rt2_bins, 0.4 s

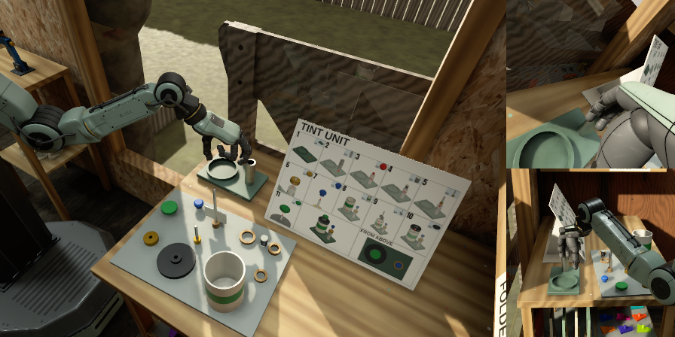R 668 350 106, 4 1 -100, 94 35 4, 77, tips 19 7 148, 31 105 150, 7 101 149, -13 48 79. Camera 1012 -291 770, -26 66 -70, 91 41 5

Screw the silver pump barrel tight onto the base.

0 146 147 128 128 128 128 76 128 128 128 128 128 128 129 130 129 128 128 128
